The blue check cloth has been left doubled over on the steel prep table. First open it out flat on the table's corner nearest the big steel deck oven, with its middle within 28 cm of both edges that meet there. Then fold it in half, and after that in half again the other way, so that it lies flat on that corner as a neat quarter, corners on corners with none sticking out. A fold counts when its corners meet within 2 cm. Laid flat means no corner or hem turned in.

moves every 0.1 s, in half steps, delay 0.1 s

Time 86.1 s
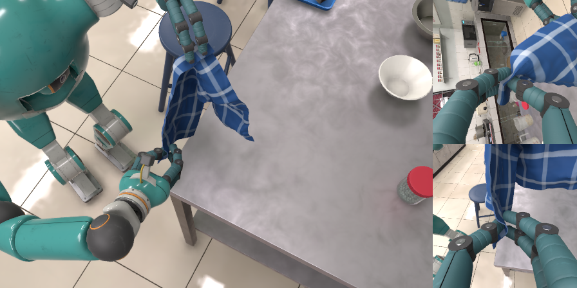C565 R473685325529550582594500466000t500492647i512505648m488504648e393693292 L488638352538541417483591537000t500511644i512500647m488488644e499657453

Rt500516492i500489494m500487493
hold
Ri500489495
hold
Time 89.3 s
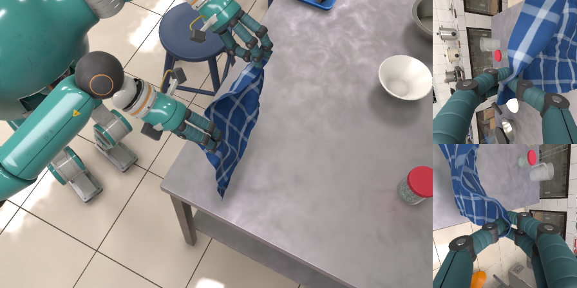C565 R495666323571568481559428463000t500494646i512506647m488503647e397662301 L519664368569555452455584530000t500511644i512500647m488488644e499663461

R526490495471514488500 L537516500503486503500
R544486486477508488500 L551518492500490496500
R565484474486504487500 L565516485495494489500e502506504
R575490466492502486500 L573510473492498486500
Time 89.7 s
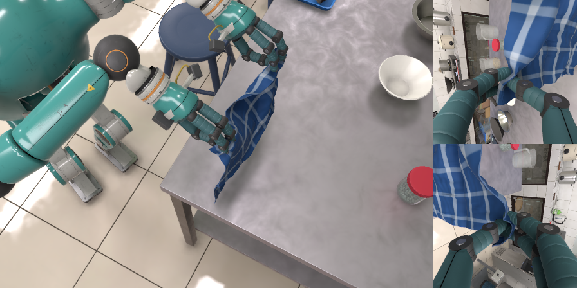C565 R502663321573556462549417473000t500494646i512506647m488503647e401660307 L528668368573556460451583527000t500511644i512500647m488488644e500664458

R576496463492500486500 L575504466492500486500
R576502459492500486500 L577504461494502485500
R576502459493498483500 L576500459492500486500
R573502462494498485500 L569498462492500486500
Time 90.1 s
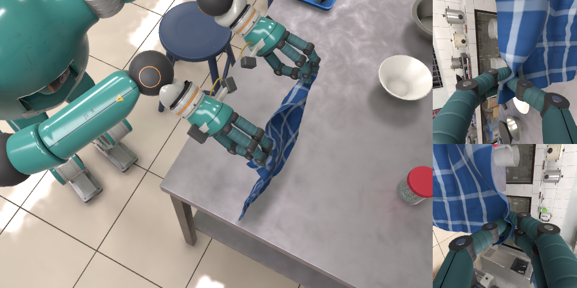C565 R519661313578546457541411478000t500494646i512506647m488503647e408662314 L545669361578546458460589522000t500511644i512500647m488488644e502667456

R565502468495500487500 L559500466495500487500
R545500479496500491500 L543500478496500491500
R525500487498500494500 L525500487498500494500
R510498493498500496500 L510498493
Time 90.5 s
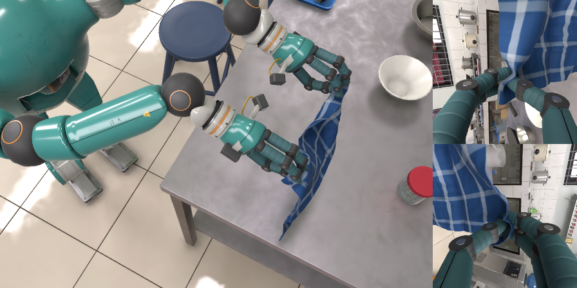C565 R533662305582537456533407482000t500494646i512506647m488503647e415665326 L558669353582537457468593518000t500511644i512500647m488488644e504670450

hold
L500498500497500499500
hold
hold
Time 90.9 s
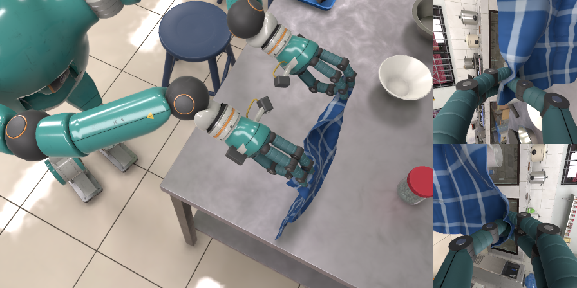C565 R533661305582536456532407483000t500494646i512506647m488503647e415665326 L559669353582536456468593517000t500511644i512500647m488488644e504670449

hold
hold
hold
hold
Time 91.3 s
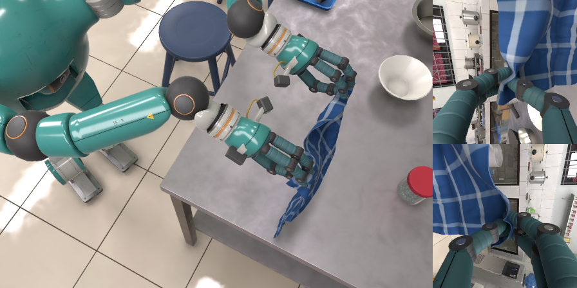C565 R533661305582536456532407483000t500494646i512506647m488503647e415665326 L559668353582536456469593517000t500511644i512500647m488488644e504670450

hold
hold
hold
hold
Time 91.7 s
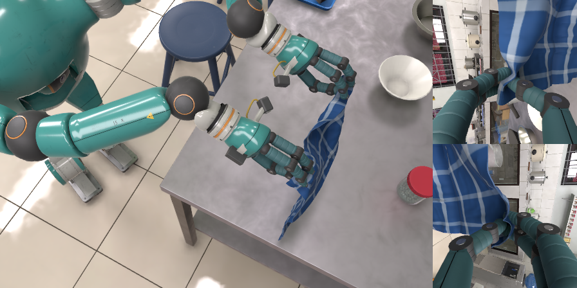C565 R533661305582536456532407483000t500494646i512506647m488503647e415665326 L559668353582536456469593517000t500511644i512500647m488488644e504670450

hold
hold
hold
hold
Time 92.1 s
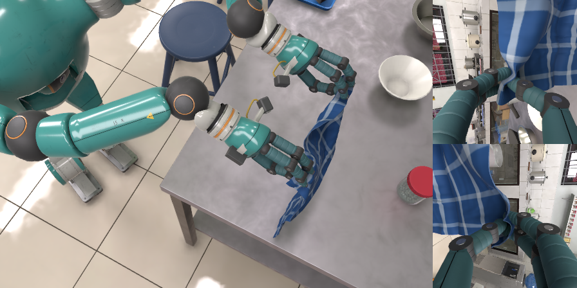C565 R533661305582536456532407483000t500494646i512506647m488503647e415665326 L559668353582536456469593517000t500511644i512500647m488488644e504670450

hold
hold
hold
hold
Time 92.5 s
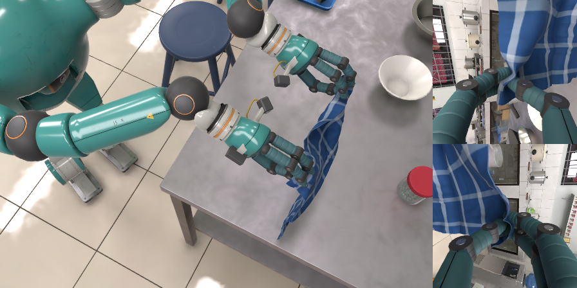C565 R533661305582536456532407483000t500494646i512506647m488503647e415665326 L559668353582536456469593517000t500511644i512500647m488488644e504670450

hold
hold
hold
hold
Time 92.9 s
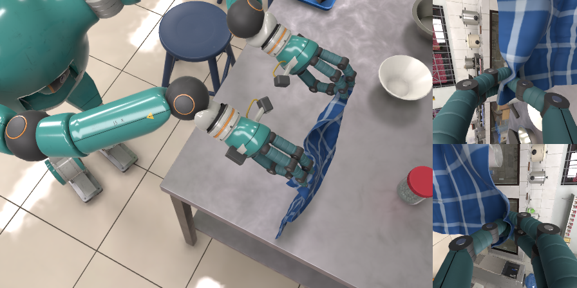C565 R533661305582536456532407483000t500494646i512506647m488503647e415665326 L559668353582536456469593517000t500511644i512500647m488488644e504670450

hold
hold
hold
hold
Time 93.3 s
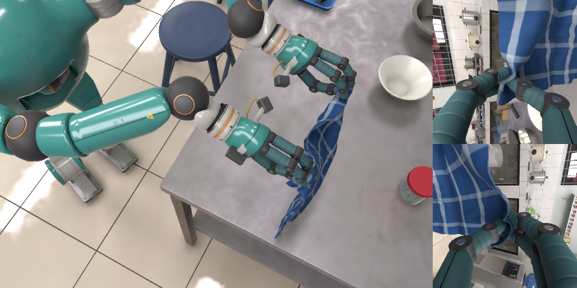C565 R533661305582536456532407483000t500494646i512506647m488503647e415665326 L559668353582536456469593517000t500511644i512500647m488488644e504670450

hold
hold
hold
hold
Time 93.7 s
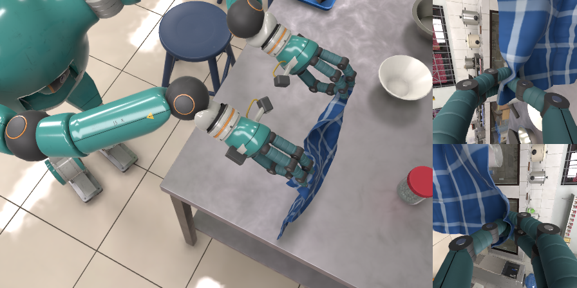C565 R533661305582536456532407483000t500494646i512506647m488503647e415665326 L559668353582536456469593517000t500511644i512500647m488488644e504670450

R494516502502500506500 L493518505504500505500
R485532506505500511500 L486532508507500510500
R472532512509500516500e486498473 L475530513510502518500
R458522520511500521500 L463524520512502523500
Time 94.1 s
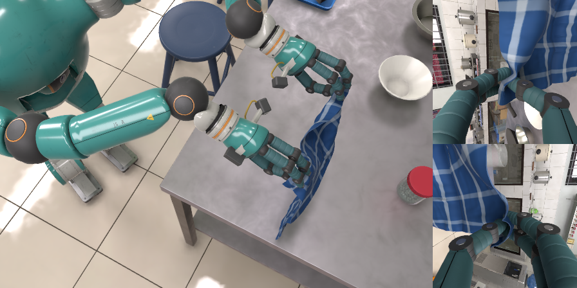C565 R531666306580541457537409480000t500494646i512506647m488503647e413665323 L557673354580541457464591520000t500511644i512500647m488488644e504670451

R444526528514500527500 L449526528513500525500
R436536534514500529500 L442536531514498529500
R433548533514500527500 L443546529514500529500
R437556531515500524500 L444554528513500525500
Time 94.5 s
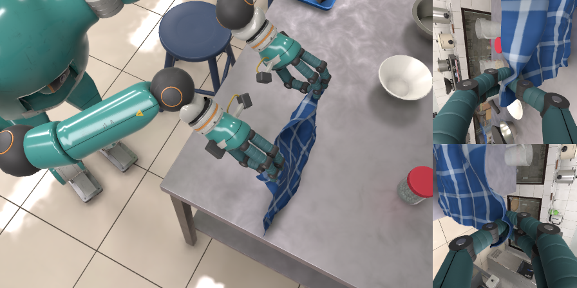C565 R521672312572558461551418473000t500494646i512506647m488503647e411664318 L547679359572558461449581527000t500511644i512500647m488488644e503669453

R440562532514500522500e483516466 L447560529511500521500
R442566531511500521500e485516469 L447562529510500519500
R441568529508500518500 L447566529510500518500e492498523
R441572529509500516500 L448568526509500516500
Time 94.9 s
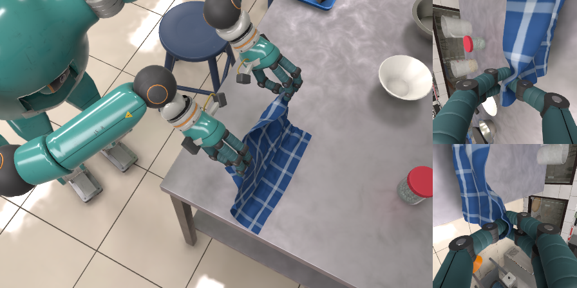C565 R505687320560573468564432466000t500494646i512506647m488503647e406670308 L533694367560573468435568535000t500511644i512500647m488488644e501669459

R442570531508500514500 L448566526508500514500
R443570531508502514500 L447568529508500514500
R443570531507502512500 L447568529505500513500
R442572531505500511500 L449568528505500511500
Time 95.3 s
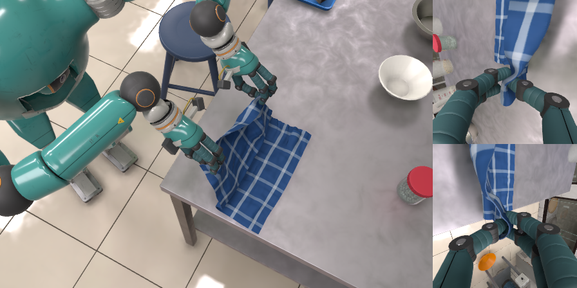C565 R494701326553579471570439462000t500494646i512506647m488503647e403676303 L523707372553580472430560538000t500511643i512500647m488488644e500669463

R442574531504498509500e484534478 L451566527505500507500
R444572528505500507500 L450564526504500505500
R450562526505500507500 L454554524503500507500
R454552526503500507500 L459544522503500507500
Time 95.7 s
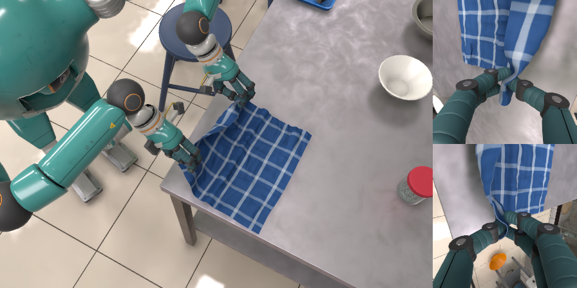C565 R482717332549583474573445460000t500494646i512506647m488503647e400684298 L512722378549583474427555540000t500511643i512500647m488488644e499671467

R456544525502500506500 L463534520502500506500
R459538522502500504500 L465526519502500506500
R469528515502500504500 L469518515e500512500
R477520512502500504500 L478514509e505528502
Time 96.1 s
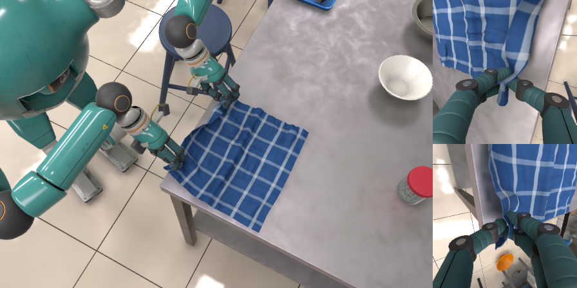C565 R472727338546586475575448459000t500494646i512506647m488503647e398690296 L503730383545586476424551541000t500511643i512500647m488488644e498672469

R486514508502500504500 L488510507501500502500e504528505
hold
hold
R500498500
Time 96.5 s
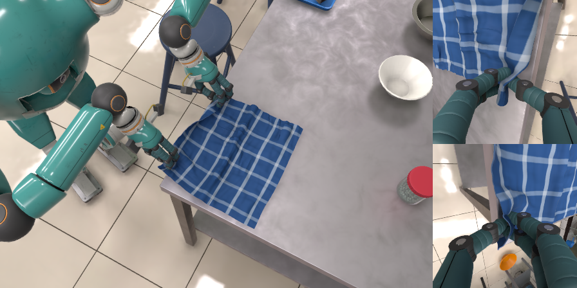C565 R469730340544587476576450459000t500494646i512506647m488503647e397692296 L500732385544587476424550541000t500511643i512500647m488488644e499676469

L500500500
Rt500510495i500493496m500492496 L500500500501500502500t500496498i500505496m500498501
R500500500503500503500t500494499i500508499m500509499 L498500501505500507500t500508501i500489500m500490503
R500500500505500507500t500477500i500521500m500523500 L498498501507500510500t500520502i500478500m500482503
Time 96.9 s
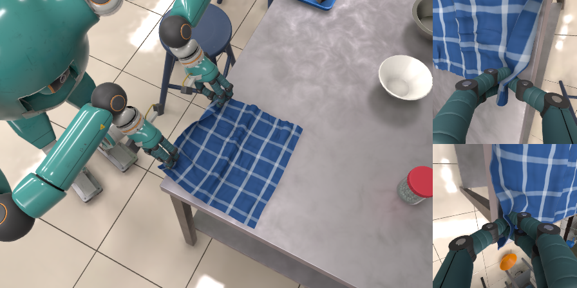C565 R469730340543587476577451459000t500494646i512507647m488503647e397692296 L500732385543587477423549541000t500510643i512499647m488487644e499676469

R500500500503500507500t500476500i500525500m500528500 L498498501507500512500t500523502i500473500m500482502
R500498500503500507500t500477500i500521500m500524500 L500500500507500512500t500517501i500477500
R500498500503500507500t500488499m500513499 L498500501505500513500i500484500
R498500501503500507500t500495500i500505500 L498500501505500513500m500497500
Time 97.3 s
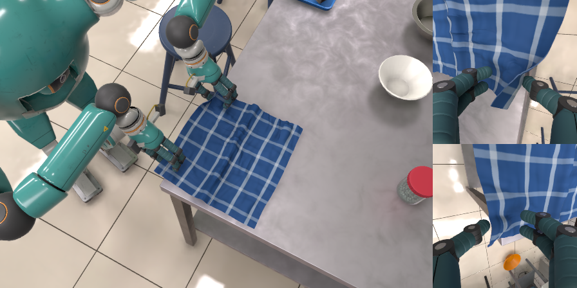C565 R468730340539590479579456457044t500469646i512530647m488530647e398692296 L499732385535592482419539544044t500533645i512473647m488469647e500676468

R498500501504500509500e503490503 L498500501507500512500
R500498500506500508500 L498500501507500512500
R500498500505500507500 L500500500507500512500
R500500500503500507500 L500500500505500513500
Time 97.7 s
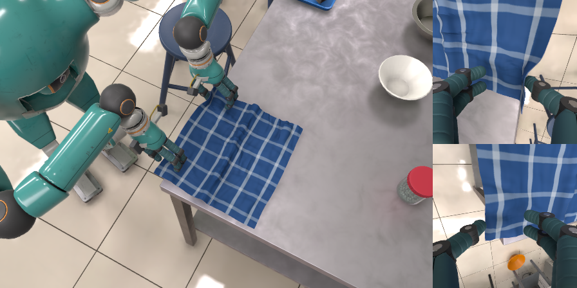C565 R468730340533593483582463456050t500466646i512533647m488533646e399690297 L499732385525596487415528546050t500534645i512467647m488467647e501677466

R500500500503500507500 L498500501506500515500
R500498500503500507500 L498500501507500512500
R500498500502500506500 L500500500506500508500
R500500500 L500500500
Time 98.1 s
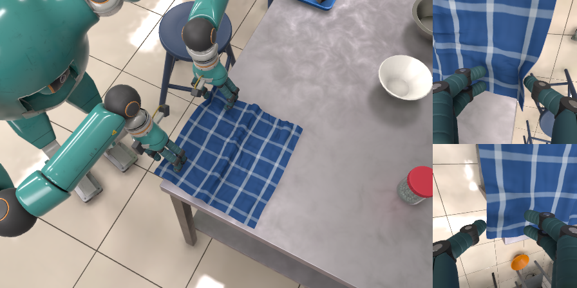C565 R468730340528595485584468455050t500466646i512533647m488533646e399690297 L498732385517598491414519547050t500534645i512467647m488467647e501678465

hold
hold
Rt500499500 L498500501t500501500i500499500m500499500
R496496502501500502500t500495500i500505500m500505500 L490500507501500502500t500505500i500495500m500495500
R493492503502500504500 L481498510502500504500
